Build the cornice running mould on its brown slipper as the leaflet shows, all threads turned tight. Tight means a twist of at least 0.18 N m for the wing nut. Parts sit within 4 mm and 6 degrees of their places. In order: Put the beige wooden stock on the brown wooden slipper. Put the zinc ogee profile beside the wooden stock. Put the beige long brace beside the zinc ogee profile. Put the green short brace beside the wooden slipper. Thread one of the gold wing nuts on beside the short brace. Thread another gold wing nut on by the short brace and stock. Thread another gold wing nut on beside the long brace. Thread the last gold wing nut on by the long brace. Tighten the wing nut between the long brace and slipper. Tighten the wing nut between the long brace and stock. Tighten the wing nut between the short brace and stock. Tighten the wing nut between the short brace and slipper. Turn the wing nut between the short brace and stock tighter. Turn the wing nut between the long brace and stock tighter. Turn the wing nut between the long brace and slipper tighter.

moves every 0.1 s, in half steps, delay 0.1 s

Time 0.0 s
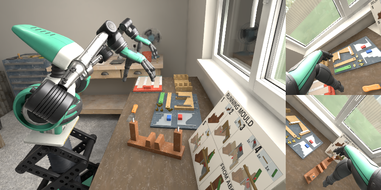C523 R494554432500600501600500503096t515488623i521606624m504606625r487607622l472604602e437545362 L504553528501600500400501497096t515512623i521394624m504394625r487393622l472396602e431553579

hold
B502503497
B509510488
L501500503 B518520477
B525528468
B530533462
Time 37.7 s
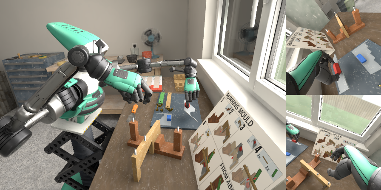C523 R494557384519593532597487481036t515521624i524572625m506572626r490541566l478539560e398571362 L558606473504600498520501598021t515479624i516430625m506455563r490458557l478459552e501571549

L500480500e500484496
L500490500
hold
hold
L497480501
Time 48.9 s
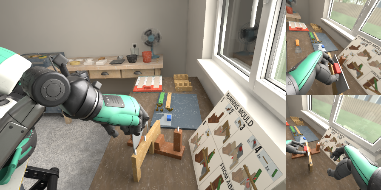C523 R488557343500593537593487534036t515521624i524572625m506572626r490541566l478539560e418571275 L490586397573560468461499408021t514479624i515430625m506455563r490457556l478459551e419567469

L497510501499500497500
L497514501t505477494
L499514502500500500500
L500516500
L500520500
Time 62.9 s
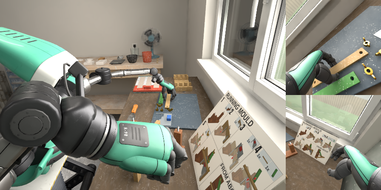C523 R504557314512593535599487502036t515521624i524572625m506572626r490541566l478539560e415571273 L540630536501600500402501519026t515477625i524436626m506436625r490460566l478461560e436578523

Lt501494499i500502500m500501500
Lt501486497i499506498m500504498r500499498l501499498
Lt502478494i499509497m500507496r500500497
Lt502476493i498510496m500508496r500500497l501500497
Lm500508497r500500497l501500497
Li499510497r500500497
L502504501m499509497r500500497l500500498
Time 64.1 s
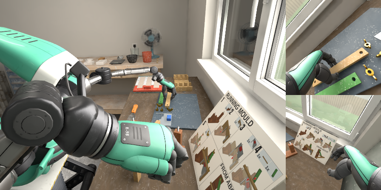C523 R504557315511593535599487502036t515521624i524572625m506572626r490541566l478539560e415571273 L541624537501600500402501519023t514475624i524437625m506437625r490460558l479460553e436577523

L501444498m500510496r500499498l500499499e505478498
L501468498
L500490500
Lt503479494i498511497r499498499l500499499
hold
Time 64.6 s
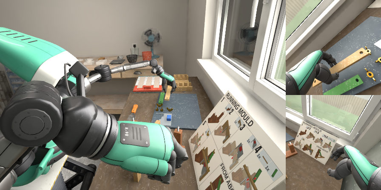C523 R504557314512593535599487502036t515521624i524572625m506572626r490541566l478539560e415571273 L541615536501600500402501519023t514475624i524437625m507437625r490459556l478459552e436574523

hold
hold
hold
L498500499
hold
hold
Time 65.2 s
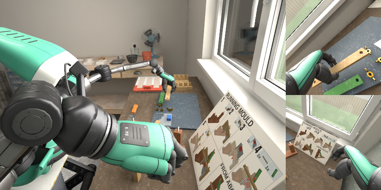C523 R504557315512593535599487502036t515521624i524572625m506572626r490541566l478539560e415571273 L540615536501600500402501519023t515475624i524437626m507437625r490457556l478458551e436574523

hold
L492492479
L485486456498498499500
L477478432498496499500
L469474415500494500500
L462472405500494500500
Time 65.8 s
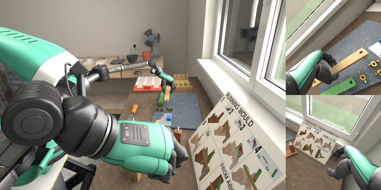C523 R504557315511593535599487502036t515521624i524572625m506572626r490541566l478539560e415571273 L538613528502600499402502518023t515475624i524437626m507437625r490457556l478458551e431574525

L461472403500494500500
L461472403499494502500
L463472404499494502500
L463474404
L462474401498496499500
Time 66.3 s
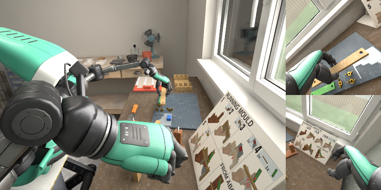C523 R504557314511593535599487502036t515521624i524572625m506572626r490541566l478539560e415571273 L528606503502600500401502512023t515475624i524437626m507437625r490457556l478458551e422573527

L462476401498494499500
L461476403500494500500e512486499
L461474403499494502500e520482494
L461474403499494502500e530480492
L461478403499494502500
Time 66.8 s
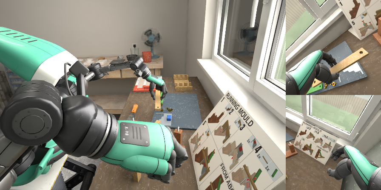C523 R504557315512593535599487502036t515521624i524572625m506572626r490541566l478539560e415571273 L517599477503600500400503507023t515475624i524437626m507437625r490457556l478458551e424571527

L461478403500496500500
L461478403500496500500
L460480402500494500500
L460482400500494500500
L462482401499494502500e564458457
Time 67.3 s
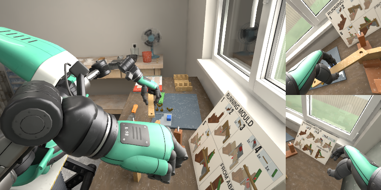C523 R504557315512593535599487502036t515521624i524572625m506572626r490541566l478539560e415571273 L507593451503600500400503501023t515475624i524437626m507437625r490457556l478458551e436566522

L462484401497494501500
L460486402498494499500
L460490400500494500500
L460492400500494500500
L461500403500494500500e559460415
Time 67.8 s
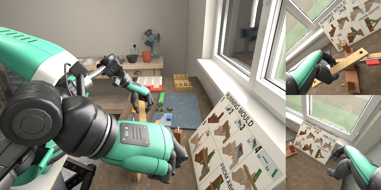C523 R504557315512593535599487502036t515521624i524572625m506572626r490541566l478539560e415571273 L495590422504600500400504495023t515475624i524437626m507437625r490457556l478458551e457553503

L463510410500496500500e549464415
L472522432500496500500
L482530458
L492522483
L497508496
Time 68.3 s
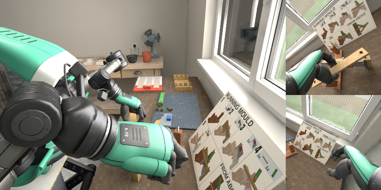C523 R504557314512593535599487502036t515521624i524572625m506572626r490541566l478539560e415571273 L488594404504600500400504491023t515475624i524437626m507437625r490457556l478458551e465549488

hold
hold
L501504498
L503510499498500499500
hold
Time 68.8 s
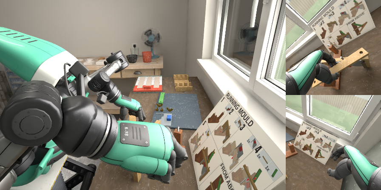C523 R504557314512593535599487502036t515521624i524572625m506572626r490541566l478539560e415571273 L488595404504600500400504491023t515475624i524437626m507437625r490457556l478458551e466549488

hold
hold
hold
L500504500
L500508500
L500512500
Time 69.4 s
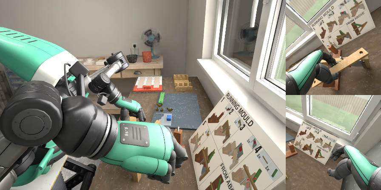C523 R504557314512593535599487502036t515521624i524572625m506572626r490541566l478539560e415571273 L488597404504600499400504491023t515475624i524437626m507437625r490457556l478458551e466550488

L500512500
L500514500
L500516500
L500518500
L498520499
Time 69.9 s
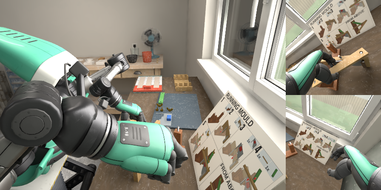C523 R504557314512593535599487502036t515521624i524572625m506572626r490541566l478539560e415571273 L488601404504600499400504491023t515475624i524437626m507437625r490457556l478458551e467552488

L497512501
hold
L500502500
L500502500
Lt503484497i498509497m499508497
Lt501495499i499503499m500503499
Lt500501500i500499500m500499500
Lt500501500
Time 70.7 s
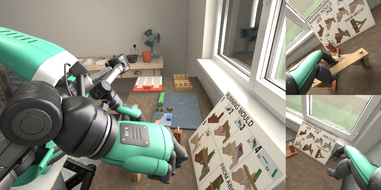C523 R504557314512593535599487502036t515521624i524572625m506572626r490541566l478539560e415571273 L488603404504600499400504491024t515476625i523437626m507437625r490457556l478458551e468553488

Lt500501500i500498500m500498500
Lt500502500i500498500m500498500
Lt500505500i500493500m500492500r500501501l500501501
Lt500505500i500492500r500501502l500500503
Lt500502500r500502506l500501504
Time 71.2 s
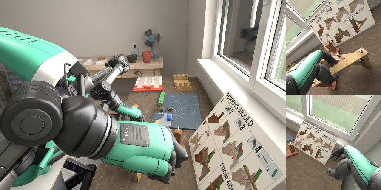C523 R504557314512593535599487502036t515521624i524572625m506572626r490541566l478539560e415571273 L488603404504600499400504491036t515481625i524430626m507429625r490458557l478458552e468553488

Lt500499500r500501504l501502506
L500496500t500498500r500503504
L500478500r500502503l500500502
L500456500r500501503l500500502
L500446500e488472503
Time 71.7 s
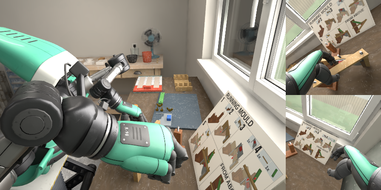C523 R504557314512593535599487502036t515521624i524572625m506572626r490541566l478539560e415571273 L488600404504600499400504491038t515480625i524427626m507427625r490461563l478460558e467552488

L500450500l501501502e488474501
L500468500r500499501
Lr500499501
Lr500499501
hold
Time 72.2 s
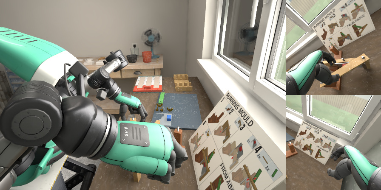C523 R504557314512593535599487502036t515521624i524572625m506572626r490541566l478539560e415571273 L488592404504600499400504491037t515480625i524427626m507427625r490460565l479461560e465548488

L501500503t500501500m500499500r500500501
L514496518
L531494539500502500500
L543500564500504500500
L549506585500504500500
L548510595499506502500
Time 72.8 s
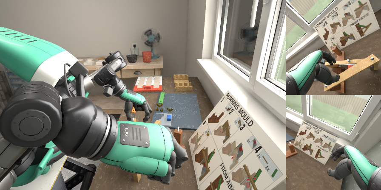C523 R504557314512593535599487502036t515521624i524572625m506572626r490541566l478539560e415571273 L494591411504600499400504493039t515480625i524427626m507426625r490460566l479461560e462551495

L547510599500506500500e438534577
L544512600500506500500
L541514601500506500500
L540518604502504501500
L539516606501504498500
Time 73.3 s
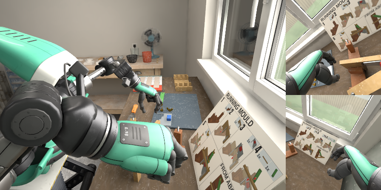C523 R504557314512593535599487502036t515521624i524572625m506572626r490541566l478539560e415571273 L506595437503600499400503498039t515480625i524427626m507426625r490460566l479461560e446561515

L535516605501506498500
L533516604500506500500
L531518605500506500500
L530518607500506500500
L528520606500506500500
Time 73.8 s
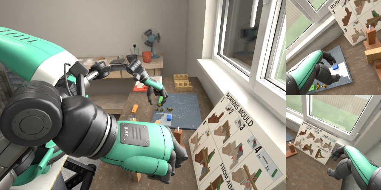C523 R504557314512593535599487502036t515521624i524572625m506572626r490541566l478539560e415571273 L516599465503600499400503503039t515480625i524427626m507426625r490460566l479461560e430570525

L526520605500506500500
L524518606500506500500
L523518608501506498500
L521520607503504499500
L518522608502504501500
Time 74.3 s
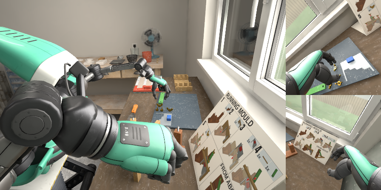C523 R504557314512593535599487502036t515521624i524572625m506572626r490541566l478539560e415571273 L524605496502600499401502510039t515480625i524427626m507426625r490460566l479461560e420574528

L516522607500506500500
L516520609500506500500
L513522610500506500500
L512522607501506498500e513496500
L508522605503506499500e517494497
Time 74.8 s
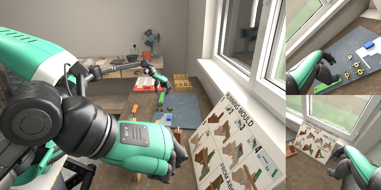C523 R504557314512593535599487502036t515521624i524572625m506572626r490541566l478539560e415571273 L528611522501600498401501514039t515480625i524427626m507426625r490460566l479461560e420575528

L506522602503506499500
L503524583
L500518562500502500500
L498510532
hold
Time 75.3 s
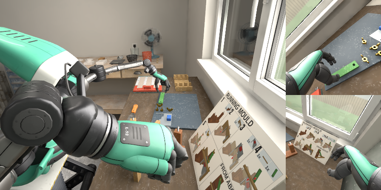C523 R504557315512593535599487502036t515521624i524572625m506572626r490541566l478539560e415571273 L529617547501600499402501519039t515480625i524427626m507426625r490460566l479461560e427574526

L500498500
hold
L500502500
L500518500
L500536500
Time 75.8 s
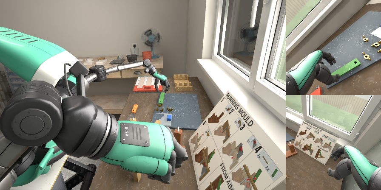C523 R504557314512593535599487502036t515521624i524572625m506572626r490541566l478539560e415571273 L529618547501600499402502519039t515480625i524427626m507426625r490460566l479461560e427575526

L497546501
L499546502502500501500
L500540500
L501534498
L498520499
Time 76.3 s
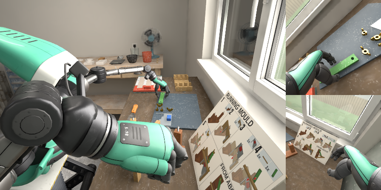C523 R504557315512593535599487502036t515521624i524572625m506572626r490541566l478539560e415571273 L529629547501600500402501519039t515480625i524427626m507426625r490460566l479461560e427577526

hold
Li500499500
Lt501497500i500504500m500503500
Lt501495500i500506500m500505500
Li500507500m500505500
Lt500495500i500507500m500505500
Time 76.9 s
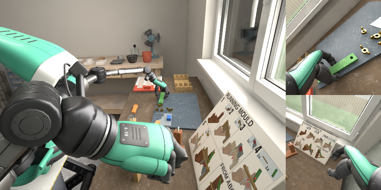C523 R504557314512593535599487502036t515521624i524572625m506572626r490541566l478539560e415571273 L529630547501600500402501519034t515479625i524430626m507430625r490460566l479461560e427577526

Lt500494500i500507500m500505500
Li500507500m500505500
Lt500494500i500508499m500505500
Lt500498500i500503499m500506500
Lt501492498i499505498m499502499
Lt502484496i498508497m499505497r500500498l500500498
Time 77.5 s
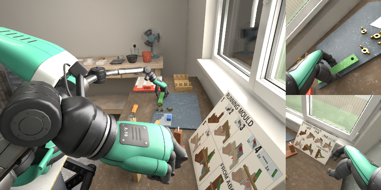C523 R504557314512593535599487502036t515521624i524572625m506572626r490541566l478539560e415571273 L529630547501600500402501519025t514477625i524437626m507437626r490460566l479461560e427577526

Lt502477493i498511496m499508495r500500497l501500497
Lt502476493i498512496
Lm500508497r500500497l501499497
Lr500500497
L502502501l500500498
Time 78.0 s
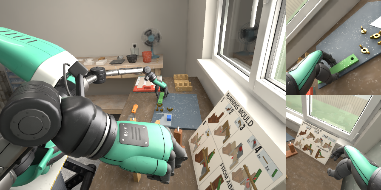C523 R504557314512593535599487502036t515521624i524572625m506572626r490541566l478539560e415571273 L529630547501600500402501519023t514475624i524438626m506437625r490460563l479461557e427577526

L502494501r500500497l500500498
L502480501
L502456501t503478494r500499497l500499498
L500438500
L498436499
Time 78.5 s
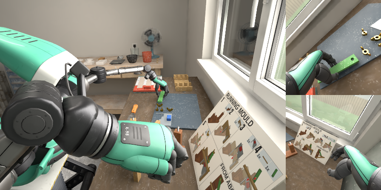C523 R504557315512593535599487502036t515521624i524572625m506572626r490541566l478539560e415571273 L529624547501600500402501519023t514475624i524438626m507437625r490460558l479460553e427576526

L498446499r500499499l500499498
L500468500
hold
Lr499499499
hold
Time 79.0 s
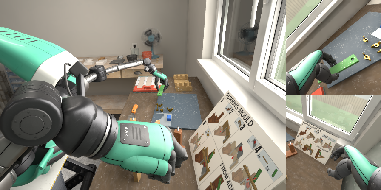C523 R504557315512593535599487502036t515521624i524572625m506572626r490541566l478539560e415571273 L529615547501600500402501519023t514475624i524438626m507437625r490459557l478458551e427575526

L500498496500502500500
L498494477500506500500
L495490454500508500500
L492484428500512500500
L489480411500518500500
L490478398498520499500
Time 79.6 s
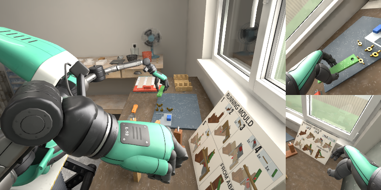C523 R504557315512593535599487502036t515521624i524572625m506572626r490541566l478539560e415571273 L528613538501600500403501524023t514475624i524438626m507437625r490458556l478458551e424575527

L489480396498520499500e489492506
L490480394500522500500
L489480396500522500500
L489482396499520502500
L490482394497520501500
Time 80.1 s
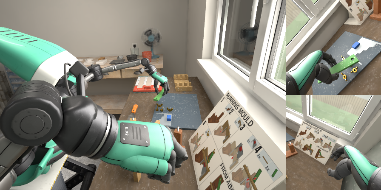C523 R504557314512593535599487502036t515521624i524572625m506572626r490541566l478539560e415571273 L525607508502600500410501544023t514475624i524438626m507437625r490458556l478458551e422573528

L490482394497520501500t504477494m499509496r500499499
L490482394500522500500
L490482394500522500500e528490493
L490484394497520501500e531484490
L490482394497520501500
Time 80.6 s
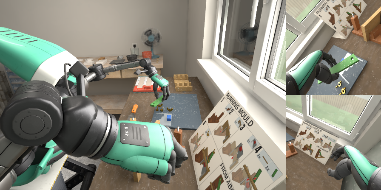C523 R504557314512593535599487502036t515521624i524572625m506572626r490541566l478539560e415571273 L522603483501600500419501559022t515475625i524438626m506437625r490457556l478458551e426572526

L490484394500520500500
L490486394500522500500
L492486395498522499500
L492484395498520499500e549484474
L492486395500520500500e555482468
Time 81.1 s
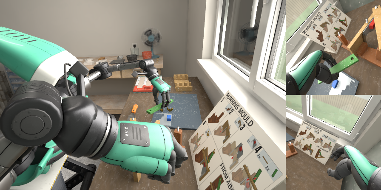C523 R504557314512593535599487502036t515521624i524572625m506572626r490541566l478539560e415571273 L520599454501600499432501573022t515475625i524438626m506437625r490457556l478458551e438569522

L490486394500520500500e558478461
L491488392498522499500
L492488393498520499500
L492490395500520500500
L493490397501520498500e556484442
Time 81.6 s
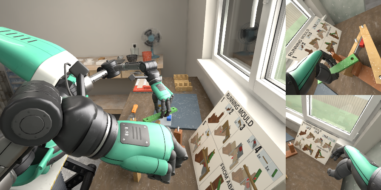C523 R504557314512593535599487502036t515521624i524572625m506572626r490541566l478539560e415571273 L517596426501600499447501585022t515475625i524438626m506437625r490457556l478458551e453564511

L493494402498520499500e548484443
L494498418498516499500
L495500440498512499500
L497500468
L498500490
